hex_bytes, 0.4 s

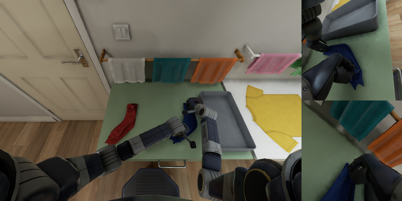R 260 729 450, -1 98 21, -5 -21 98, 0, tips 17 50 119, 23 60 125, 4 55 124, -13 53 122, -27 55 109. L 168 730 245, -16 98 -13, -77 -20 -60, 0, tips 13 -49 120, 23 -56 126, 2 -56 126, -12 -49 122, -28 -50 110. Base. Head 0 55. Camera 1559, 0 82 57, 100 0 0

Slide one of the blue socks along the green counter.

7FE7C68589267ED7FBFFF8008008008008008008008008008008008008008008008027D585191A7FA800FFF800800800800800800800800800800800800800800800800800800800800
